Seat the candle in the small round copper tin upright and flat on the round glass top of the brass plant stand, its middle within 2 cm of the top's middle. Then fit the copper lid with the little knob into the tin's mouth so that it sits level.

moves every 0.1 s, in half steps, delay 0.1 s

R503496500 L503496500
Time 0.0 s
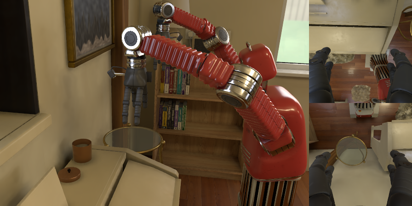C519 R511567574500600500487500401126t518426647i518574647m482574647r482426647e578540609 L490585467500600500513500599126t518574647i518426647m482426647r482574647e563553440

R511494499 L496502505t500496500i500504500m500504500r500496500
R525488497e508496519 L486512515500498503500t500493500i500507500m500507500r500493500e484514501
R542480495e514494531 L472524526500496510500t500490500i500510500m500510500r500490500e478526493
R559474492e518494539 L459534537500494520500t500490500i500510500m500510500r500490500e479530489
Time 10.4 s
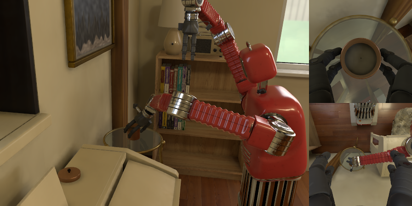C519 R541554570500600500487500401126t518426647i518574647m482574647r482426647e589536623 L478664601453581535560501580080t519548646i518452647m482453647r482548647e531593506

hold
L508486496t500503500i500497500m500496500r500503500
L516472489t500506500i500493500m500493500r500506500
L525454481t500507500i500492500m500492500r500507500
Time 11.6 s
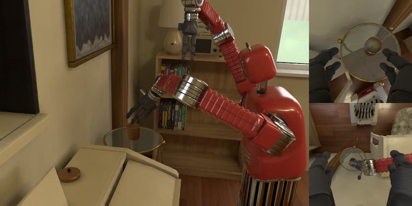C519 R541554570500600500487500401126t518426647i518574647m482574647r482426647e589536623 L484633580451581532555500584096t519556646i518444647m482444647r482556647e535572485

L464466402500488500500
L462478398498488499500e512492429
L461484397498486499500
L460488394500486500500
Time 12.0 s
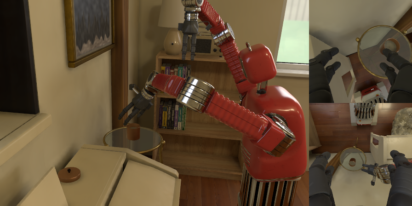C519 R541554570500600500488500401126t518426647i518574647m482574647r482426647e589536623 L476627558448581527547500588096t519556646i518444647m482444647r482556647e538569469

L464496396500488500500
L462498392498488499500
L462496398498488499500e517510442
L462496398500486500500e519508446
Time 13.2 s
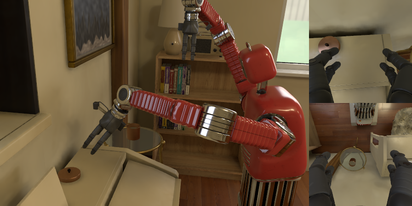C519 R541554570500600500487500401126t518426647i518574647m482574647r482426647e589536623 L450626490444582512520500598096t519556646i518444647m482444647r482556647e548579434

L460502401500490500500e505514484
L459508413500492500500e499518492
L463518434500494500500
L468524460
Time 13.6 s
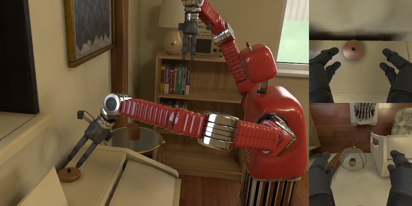C519 R541554570500600500487500401126t518426647i518574647m482574647r482426647e589536623 L441628470444582508514500599096t519556646i518444647m482444647r482556647e549582430

L476520482499498502500
L489510494
hold
L500498500
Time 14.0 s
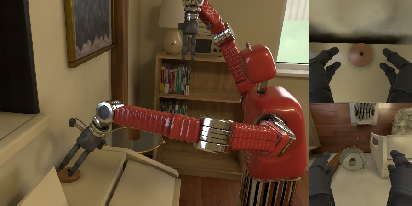C519 R541554570500600500487500401126t518426647i518574647m482574647r482426647e589536623 L437632466443582507513500599096t519556646i518444647m482444647r482556647e547586431

hold
L502500501
L493508502
L485520503t500497500i500501500m500501500r500499500
L475532506t500496500i500502500m500502500r500498500
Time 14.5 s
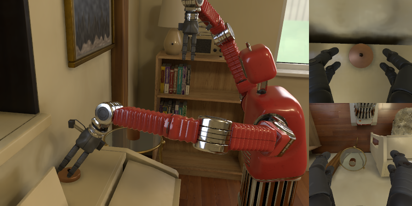C519 R541554570500600500487500401126t518426647i518574647m482574647r482426647e589536623 L436634466443582507513500599096t519556646i518444647m482444647r482556647e546586432

L471536508t500492501i500508501m500508501r500492501
L475532506t500499500i500502500m500502500r500498500
L484520505t500498500i500505500m500505500r500495500
L493508502t500503499i500498499m500498499r500502499
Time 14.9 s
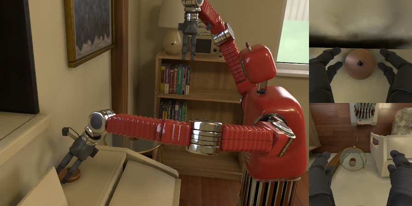C519 R541554570500600500487500401126t518426647i518574647m482574647r482426647e589536623 L430642467443582507513500599086t519551647i518449647m482449647r482551647e541590436

Lt500502500
Lr500503500
Lt500498500i500502500m500502500r500498500
Lt500494500i500506500m500505500r500495500
hold
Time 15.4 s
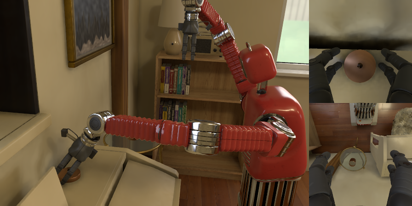C519 R541554570500600500487500401126t518426647i518574647m482574647r482426647e589536623 L429643467443582507512500599089t519552646i518448646m482448646r482552647e541591437

Li500505500m500506500r500495500
Li500505500m500506500r500494500
Lt500499500m500506500
Lt500498500m500501500r500499500
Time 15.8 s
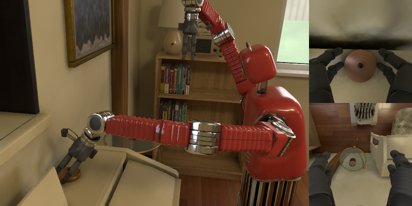C519 R541554570500600500487500401126t518426647i518574647m482574647r482426647e589536623 L429643467443582507513500599077t519547646i518454646m482452646r482548646e541591437

Lt500497500
Lt500497500
Li500505500m500506500r500494500
Lt500495500i500512499m500513500r500487500
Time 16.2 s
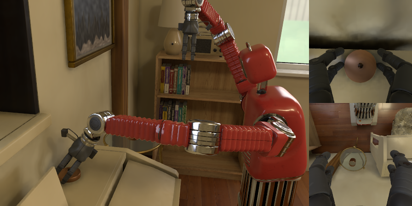C519 R541554570500600500487500401126t518426647i518574647m482574647r482426647e589536623 L429643467443582507513500599071t519544646i518457646m482452646r482548646e541591437

Lt500491499i500517498m500519499r500481499
Lt500501500i500496500m500504500r500495500
Lm500504500
Lm500505500r500494500
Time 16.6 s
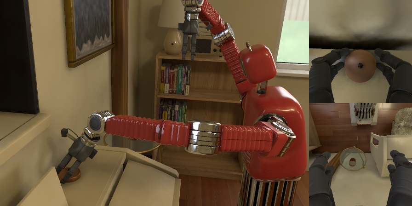C519 R541554570500600500487500401126t518426647i518574647m482574647r482426647e589536623 L429643467443582507513500599059t519540646i518465646m482453646r482547646e541591437

Lm500507500
Lr500493500
L502496501m500508500r500492500
L506486499m500509500r500491500
L513470500m500510500r500490500
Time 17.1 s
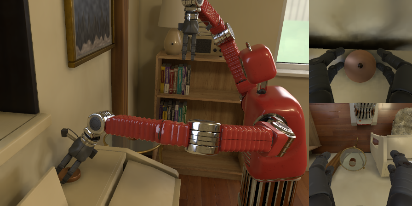C519 R541554570500600500487500401126t518426647i518574647m482574647r482426647e589536623 L429642467443582507513500599070t519543646i518457646m482453646r482547646e541591437

L522450504
L530438513m500511500r500489500
L534442531500504500500m500512500r500488500e518462493
L537454551500506500500m500513500e514468498
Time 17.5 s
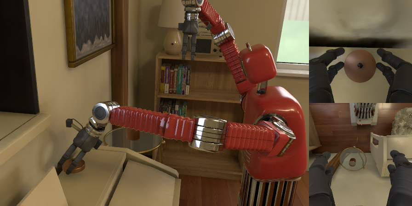C519 R541554570500600500488500401126t518426647i518574647m482574647r482426647e589536623 L434633469443582507513500599070t519543646i518457646m482453646r482547646e544587435

L538468575500510500500r500487500e505476506
L539486590500514500500m500514500r500486500e499484512
L537492599500518500500m500515500
L540496602501518498500r500485500
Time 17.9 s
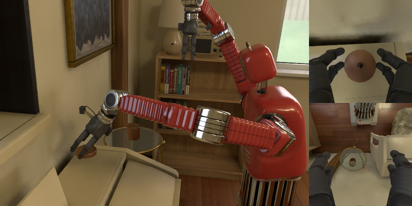C519 R541554570500600500488500401126t518426647i518574647m482574647r482426647e589536623 L442628486443582512521500598070t519543646i518457646m482453647r482546647e545581436

L540496606501520498500m500516499
L536498604500520500500m500517499r500484499
L538496605500520500500r500483499e486486537
L538496605500520500500m500518499r500482499e487486540
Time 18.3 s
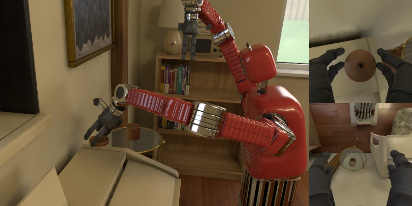C519 R541554570500600500487500401126t518426647i518574647m482574647r482426647e589536623 L449628509446582520535500594070t519543646i518457646m482454647r482547647e543579441

L540496606500520500500r500482498e484490543
L540496606500520500500m500519498r500481498e483490548
L539496603500520500500e484492551
L538496605501520498500m500520498r500480498e485494552
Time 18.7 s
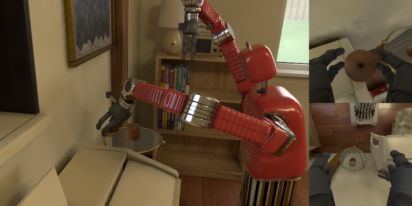C519 R541554570500600500488500401126t518426647i518574647m482574647r482426647e589536623 L457628533450582527549501587070t519543646i518457646m482454647r482546647e539576451

L536498604501518498500
L538496605502518501500m500521497r500479497
L539496603502520501500m500522497
L538496605500520500500r500478497
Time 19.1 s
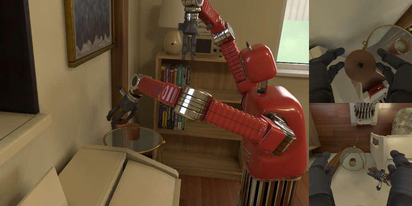C519 R541554570500600500487500401126t518426647i518574647m482574647r482426647e589536623 L465628556454582534560500580070t519543646i518457646m482454647r482546647e536575464

L538500605500520500500m500523497
L538502605502520501500r500477497e494504571
L538506602502518501500m500524496
L537512599500518500500r500476496
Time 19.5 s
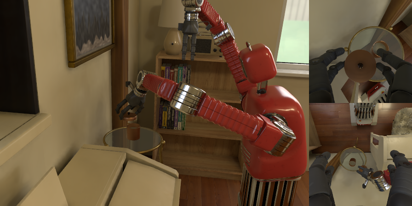C519 R541554570500600500487500401126t518426647i518574647m482574647r482426647e589536623 L473629579460582541572500570070t519543646i518457646m482454647r482546647e533576479

L531520584500514500500m500525496r500475496
L526530571502510501500
L521542554502508501500m500526496r500474496
L517552541
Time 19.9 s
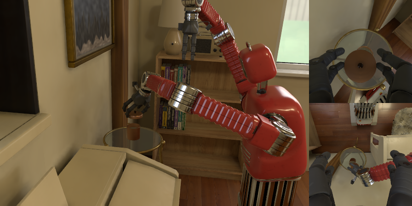C519 R541554570500600500487500401126t518426647i518574647m482574647r482426647e589536623 L479635596464582544578500563070t519543646i518457646m482454646r482546646e532580493

L510548523m500527496r500473496
L504532511
L503514502m500528496r500472496
L503504500500502500500
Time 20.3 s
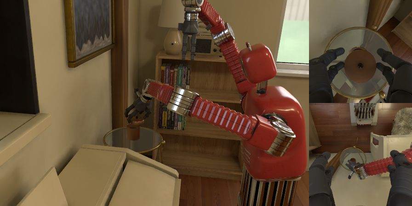C519 R541554570500600500488500401126t518426647i518574647m482574647r482426647e589536623 L481644601465582545579500562070t519543646i518457646m482454646r482546646e531585498

Lm500529495r500471495
hold
Lm500530495r500470495
L495498504
L484504511m500531495r500469495
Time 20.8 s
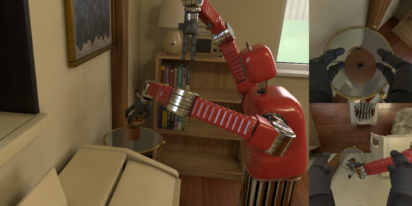C519 R541554570500600500487500401126t518426647i518574647m482574647r482426647e589536623 L481644601465582545579500561070t519543646i518457646m482454646r482546646e531586498

L481508515
L483512515r500468494
L488514509m500532494
L494516505r500467494
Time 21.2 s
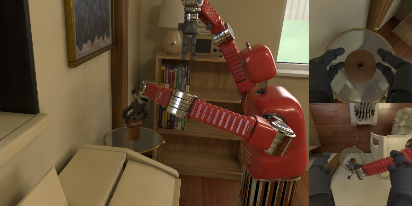C519 R541554570500600500487500401126t518426647i518574647m482574647r482426647e589536623 L477647604465582545579500561070t519543646i518457646m482454646r482546646e531590502

L499518504m500533494
L500514503r500466494
L501512498m500534494
L501512498
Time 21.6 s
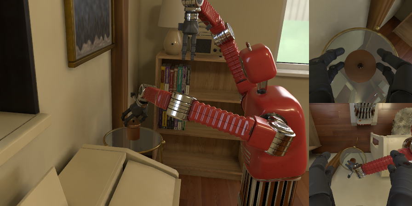C519 R541554570500600500487500401126t518426647i518574647m482574647r482426647e589536623 L476651605465582545579500561070t519543646i518457646m482454646r482546646e531592504

L501512498m500535493r500465493
L502512501
L503506500m500536493r500464493
L503500500
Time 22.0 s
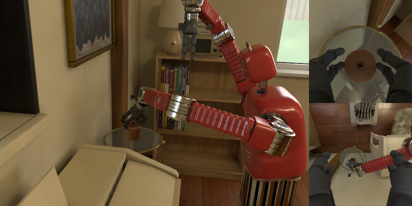C519 R541554570500600500487500401126t518426647i518574647m482574647r482426647e589536623 L476654604465582545579500561070t519543646i518457646m482454646r482546646e530594504

Lr500463493
Lm500537492
Lt500501500i500498500m500536493
Lt500505500i500495500m500533494r500467495
Lt500508500i500491500m500529496r500471496
Lt500510500i500489500m500525498r500475498
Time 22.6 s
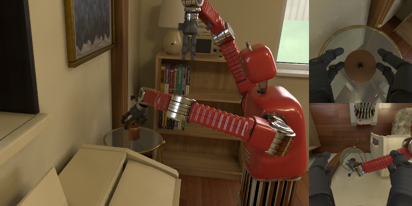C519 R541554570500600500487500401126t518426647i518574647m482574647r482426647e589536623 L476654604465582545579500561076t519546646i518454646m482454646r482546646e530594504

Lt500511500i500489500m500520500r500480501
Lt500511500i500489500m500514502r500486503
Lt500508500i500491500m500510503r500490503
L500500500m500507503r500493503
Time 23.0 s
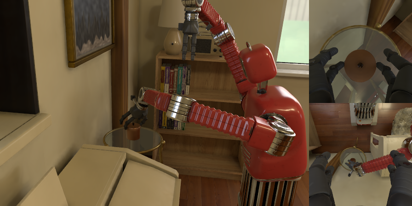C519 R541554570500600500487500401126t518426647i518574647m482574647r482426647e589536623 L476654604465582545579500561103t519560647i518441647m482453648r482546649e530594504

Lm500504502r500496502
Lm500501501r500499501
Lm500498500r500502500
Lm500495499r500505499
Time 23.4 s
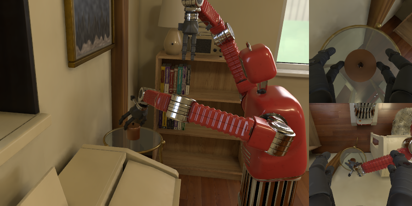C519 R541554570500600500487500401126t518426647i518574647m482574647r482426647e589536623 L476655604465582545579500561109t519562647i518437647m482452650r482548651e530594504

Lm500492499r500507498
Lm500489497r500511497
Lm500489497r500511497
hold
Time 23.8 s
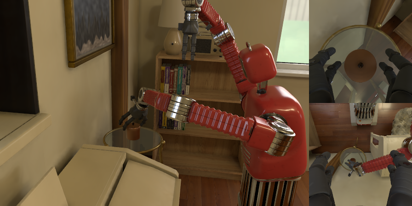C519 R541554570500600500487500401126t518426647i518574647m482574647r482426647e589536623 L476655604465582545579500561109t519562647i518437647m482443648r482556648e530594504

hold
hold
Lm500499500
hold
hold
Lr500501500
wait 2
L508486493e502482494
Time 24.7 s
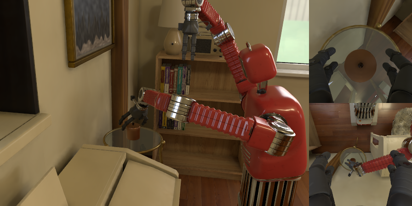C519 R541554570500600500488500401126t518426647i518574647m482574647r482426647e589536623 L476655604465582545579500561109t519563646i518437647m482437647r482563647e530594504

L513472487e502474484
L518456476e502464471
L523446470e501462463
L527446468e503462460
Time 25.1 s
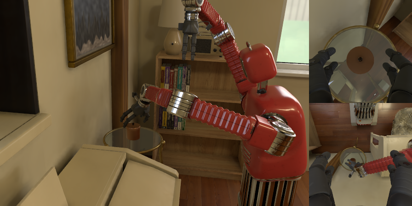C519 R541554570500600500487500401126t518426647i518574647m482574647r482426647e589536623 L478648601465582545579500561109t519563646i518437647m482437647r482563647e531589500

L529446469
L534450468
L538458466
L540462465
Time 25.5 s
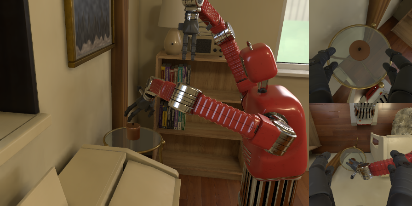C519 R541554570500600500488500401126t518426647i518574647m482574647r482426647e589535623 L485638594465582546579500561109t519563646i518437647m482437647r482563647e532580491

L544464463
L540472468
L530480478
L519488489
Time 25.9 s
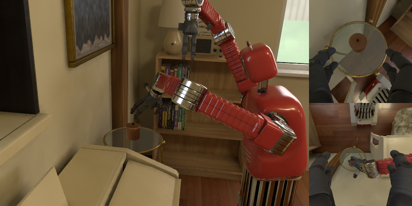C519 R541554570500600500488500401126t518426647i518574647m482574647r482426647e589535623 L493631587465582546579500561109t519563646i518437647m482437647r482563647e534574482

hold
L503496500
hold
hold
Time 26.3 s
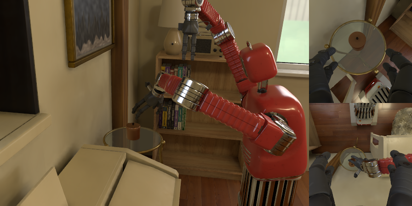C519 R541554570500600500487500401126t518426647i518574647m482574647r482426647e589535623 L494631586465582545579500561109t519563646i518437647m482437647r482563647e535572480

hold
hold
hold
hold
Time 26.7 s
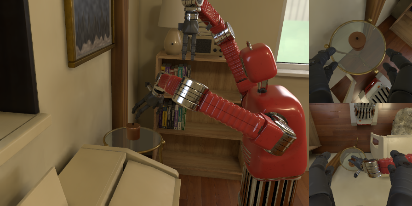C519 R541554570500600500487500401126t518426647i518574647m482574647r482426647e589535623 L495631586465582545579500561109t519563646i518437647m482437647r482563647e535572480

hold
hold
hold
hold
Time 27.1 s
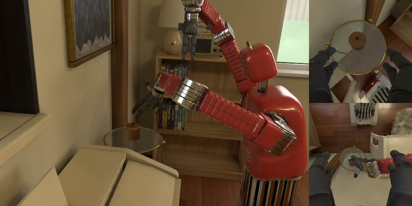C519 R541554570500600500487500401126t518426647i518574647m482574647r482426647e589535623 L494631586465582545579500561109t519563646i518437647m482437647r482563647e535572480

done
